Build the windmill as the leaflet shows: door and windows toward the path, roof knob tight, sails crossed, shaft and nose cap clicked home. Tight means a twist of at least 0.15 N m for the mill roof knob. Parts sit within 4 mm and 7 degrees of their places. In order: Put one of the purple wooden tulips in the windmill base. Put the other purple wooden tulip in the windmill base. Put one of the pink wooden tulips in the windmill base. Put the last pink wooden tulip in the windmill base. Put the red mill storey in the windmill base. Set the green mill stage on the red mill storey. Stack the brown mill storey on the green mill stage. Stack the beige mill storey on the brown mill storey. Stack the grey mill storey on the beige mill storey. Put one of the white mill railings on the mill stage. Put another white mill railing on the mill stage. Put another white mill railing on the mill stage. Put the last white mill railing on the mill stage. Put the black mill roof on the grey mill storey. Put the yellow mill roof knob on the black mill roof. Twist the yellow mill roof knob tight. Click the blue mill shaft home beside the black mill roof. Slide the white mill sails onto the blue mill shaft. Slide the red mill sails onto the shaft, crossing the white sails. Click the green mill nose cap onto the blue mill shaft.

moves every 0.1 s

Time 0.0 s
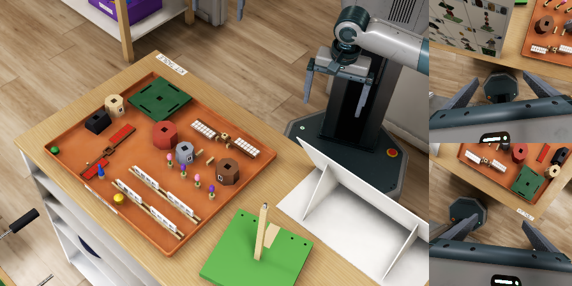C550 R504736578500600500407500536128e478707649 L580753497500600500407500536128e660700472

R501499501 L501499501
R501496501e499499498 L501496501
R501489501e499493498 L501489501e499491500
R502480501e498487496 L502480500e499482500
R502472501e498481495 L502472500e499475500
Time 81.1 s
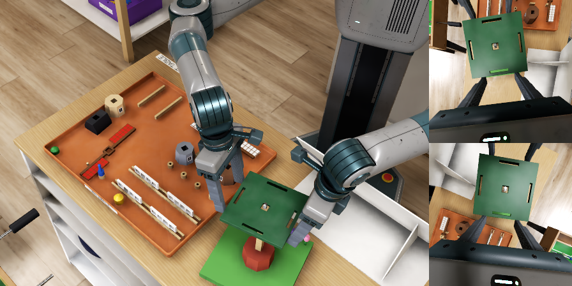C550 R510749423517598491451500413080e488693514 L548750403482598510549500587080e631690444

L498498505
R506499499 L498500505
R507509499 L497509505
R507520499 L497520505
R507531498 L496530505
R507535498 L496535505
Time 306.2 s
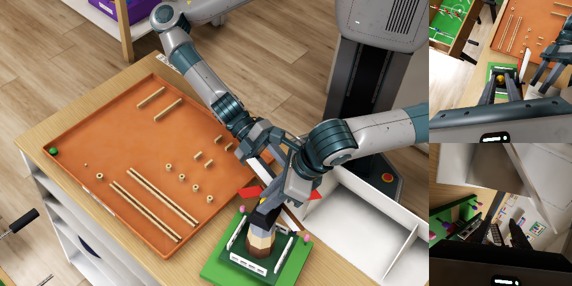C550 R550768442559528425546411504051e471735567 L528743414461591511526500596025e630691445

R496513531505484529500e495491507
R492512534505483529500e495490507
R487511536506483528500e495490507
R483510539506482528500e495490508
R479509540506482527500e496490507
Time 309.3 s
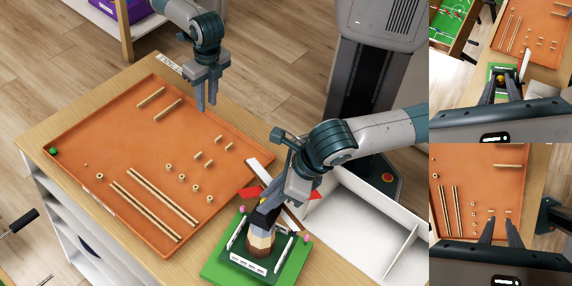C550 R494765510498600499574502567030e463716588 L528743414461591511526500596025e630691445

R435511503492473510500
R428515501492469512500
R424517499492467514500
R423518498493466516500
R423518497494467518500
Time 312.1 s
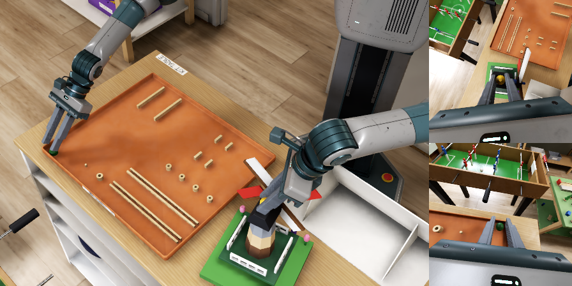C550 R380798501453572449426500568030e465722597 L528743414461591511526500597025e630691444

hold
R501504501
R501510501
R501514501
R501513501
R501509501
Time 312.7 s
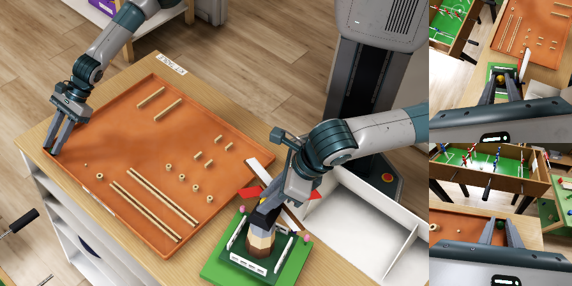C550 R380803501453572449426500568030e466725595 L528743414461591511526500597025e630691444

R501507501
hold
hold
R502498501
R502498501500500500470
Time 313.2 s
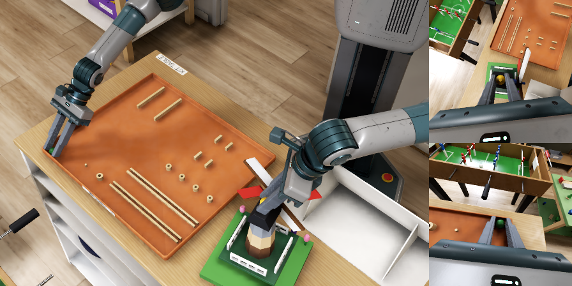C550 R379805501453572449426500568030e466726594 L528743414461591511526500597025e630691444

hold
hold
hold
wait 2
R503491500
R506483499499500500500
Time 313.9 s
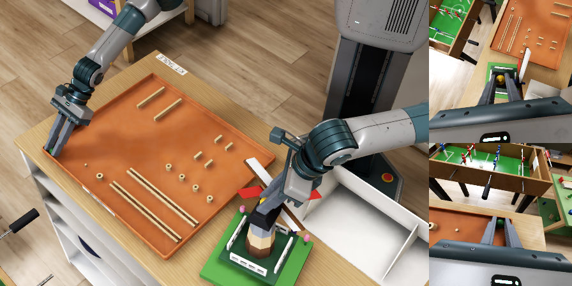C550 R380804501453572449426500568023e466726595 L528743414461591511526500596025e630691444

R517474496498502498500
R531471491496505496500
R545470486492511491500
R554472483487517486500
R561473480484522482500
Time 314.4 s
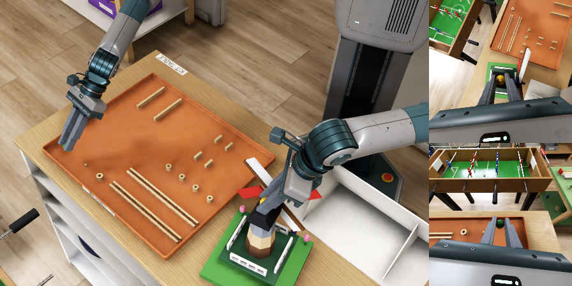C550 R395792496453572448438516577023e465719602 L528743414461591511526500596025e630691444

R565474479482524480500
R568474477481526479500
R570474477481526478500
R572475476481527477500
R572475476481527476500
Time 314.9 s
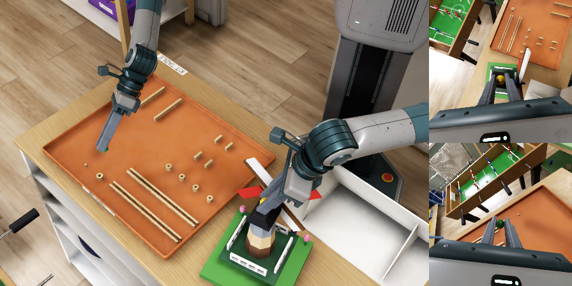C550 R425781485455571446483553583023e465718606 L528743414461591511526500596025e630691444

R573476476481527476500
R572476476481527476500
R573477475481527477500
R572477475481527476500
R572477475481527476500
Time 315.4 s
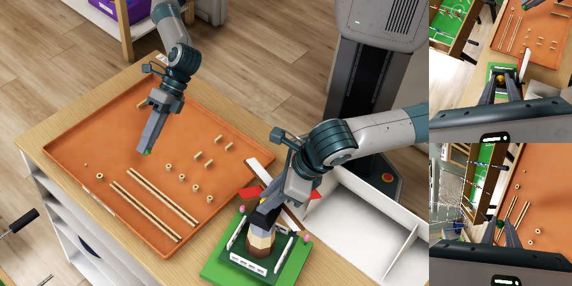C550 R456771474458571443537571560023e467729597 L528743414461591511526500596025e630691445

R572477476482527476500
R572478475482527476500
R572478475483527476500
R572479475483527476500
R572478475483527476500e531530429
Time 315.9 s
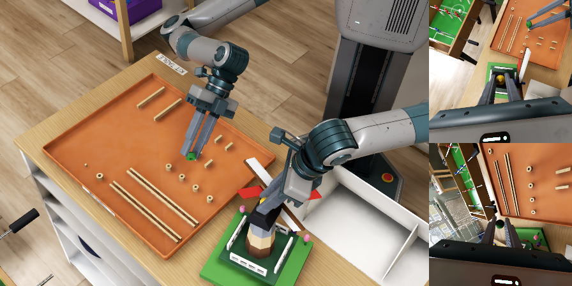C550 R488762462460570441579559517023e477750573 L528743414461591511526500596025e630691445

R572479474483527476500e524510430
R572478474483527475500e518492430
R572480474483526475500e519485430
R572480474483526474500e522482431
R569482474484525476500e525480434
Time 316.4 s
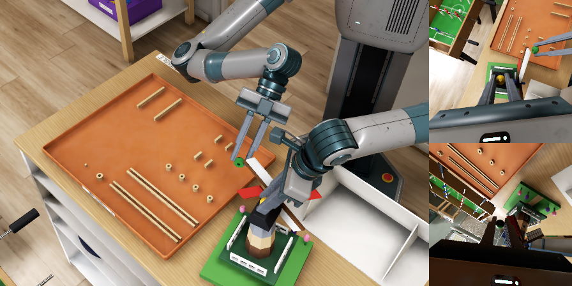C550 R519754450461569438592524469023e487750541 L528743414461591511526500596025e630691445

R564484476486523477500e527479439
R556488477489517482500e525477448
R548492480493511488500e519475457
R537495482e513474467
R527499484e508476476
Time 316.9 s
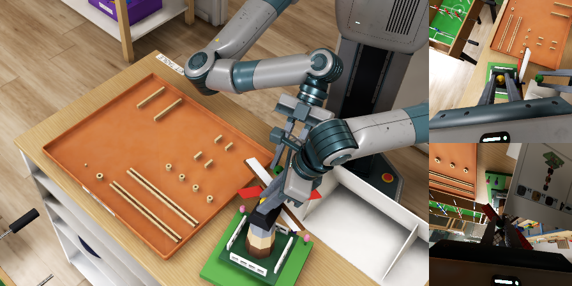C550 R541750440462568437586501449023e497739518 L528743414461591511526500596025e630691445

R517503487500500499500e503481486
R509505492e499485493
R503505495e496490499
R500505497e494492501
R499503498e495494502
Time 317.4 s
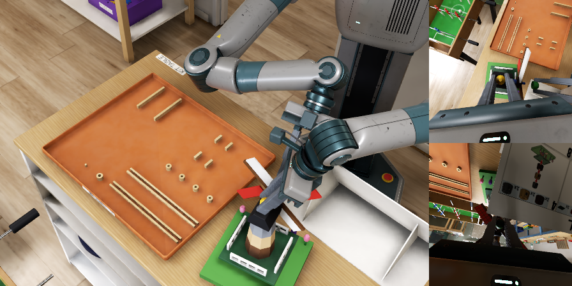C550 R544752436463569438586500449023e497732515 L528743414461591511526500596025e630691445

hold
hold
hold
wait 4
R499499497e497495500
R497499494501499499500e495490500
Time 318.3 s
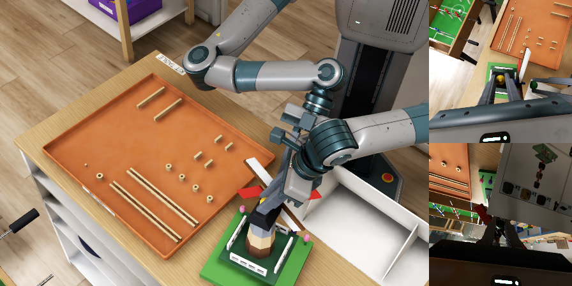C550 R543753436463569437586500449023e496731515 L528743414461591511526500596025e630691445

R495499492e493488501
R495499493502499499500e494486500
R497499494e494486500
R498499495e494487500
R499499496e495488500
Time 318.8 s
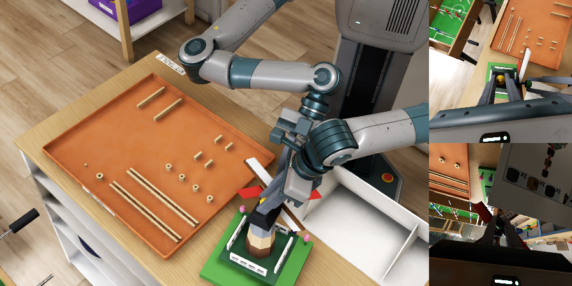C550 R541753432464570439587500450023e494725515 L528743414461591511526500596025e630691445

R498499497e495488500
R498499496e495488500
R498499496e496490500
R499498497e498491499
R500499499e500496499
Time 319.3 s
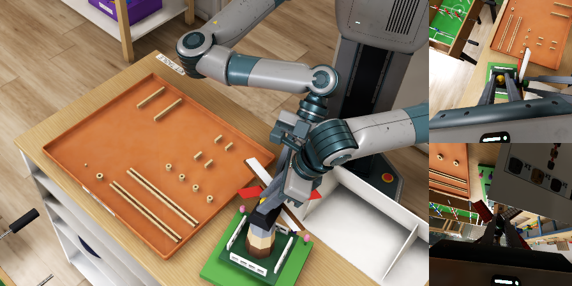C550 R540753430464570439587500450023e492720514 L528743414461591511526500596025e630691445

hold
R501499501
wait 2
R501499499e498496500
R500499498e499494499 L502499503
R499500497e498490499 L503498504
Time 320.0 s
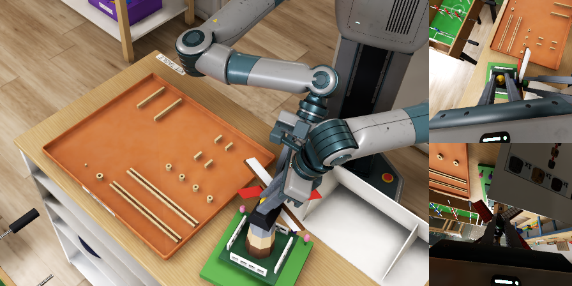C550 R539753430464571439587500450023e492718514 L528743414461591511526500597025e630691445

R499500496e498490499
R498500495e498493500 L503498505
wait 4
R499501496
R499500497
R500500498 L502498504
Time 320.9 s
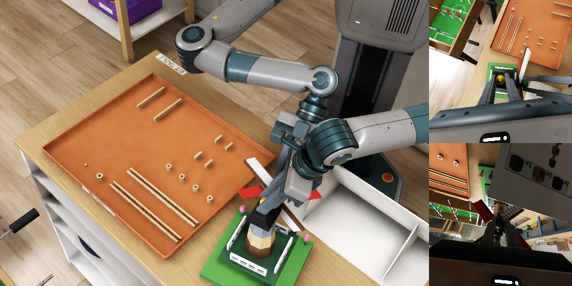C550 R539753430464571439587500450023e491715514 L528743414461591510526500597025e631691444

R502499500 L502499502
R503498502 L501499501
hold
hold
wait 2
R502499501500499500516 L502499502500500501525
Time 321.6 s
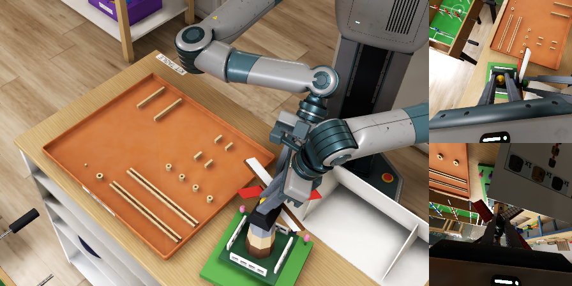C550 R539753430464570439586500450023e491715514 L528743414461591511526500596025e630691445

R502499500
hold
L502498501500500500500
R502498502 L502497501
R506495510e500491498 L501487501
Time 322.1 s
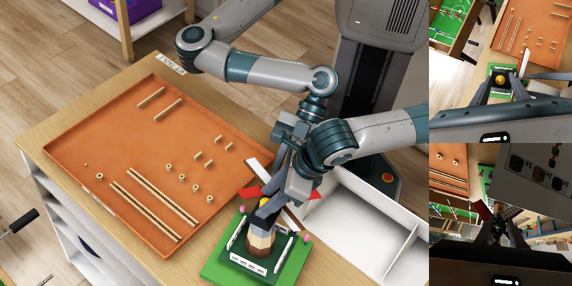C550 R540753430465571438587500450039e491715514 L528743414461591511526500596050e631691444

R512489519e499479496 L502475501
R515481525e498465495 L505465501
R516473525e500453493 L511462499
R514460520e501445493 L523461494
R513449515e503440495 L535461488
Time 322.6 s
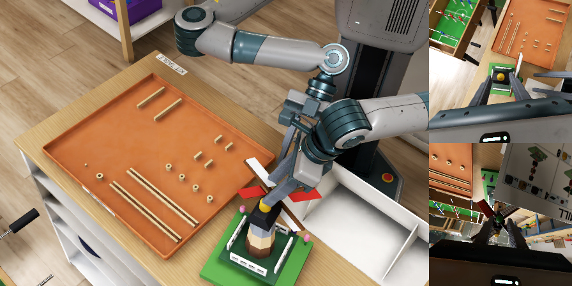C550 R545742439465570438587500451039e491700512 L532728413461591511526500597050e632684444

R513443512e506436497 L548466480
R514445511e508434500 L556473475
R514454511e510443501 L557479473
R513462511e510454502 L552482475
R511472510e508466502 L543484480
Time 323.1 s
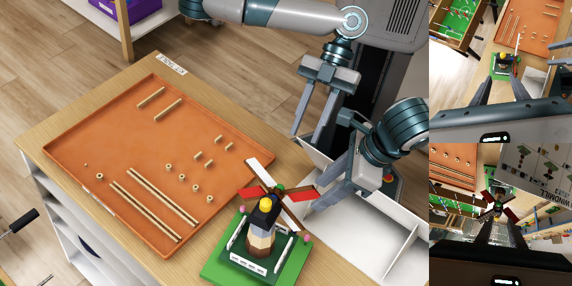C550 R551721444465570438587500450039e494673512 L554717401460591511526500597050e650679438

R507480507e506474503 L534485485
R504489505e503485502 L525487490
L518490493
hold
R500499501
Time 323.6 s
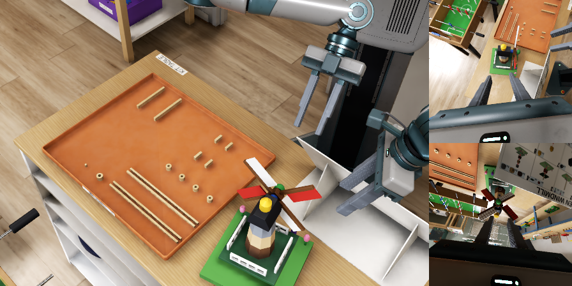C550 R552717445465570438587500450039e496666513 L563713397460591511526500596050e657676437

hold
L501499502
hold
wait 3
L500499501
hold
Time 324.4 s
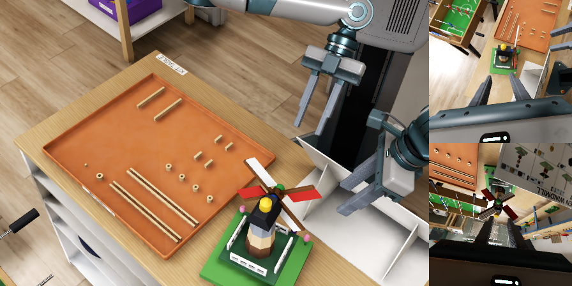C550 R552717445465570438587500450039e496666513 L563713397460591511526500596050e657676437

L500499502
hold
hold
hold
hold
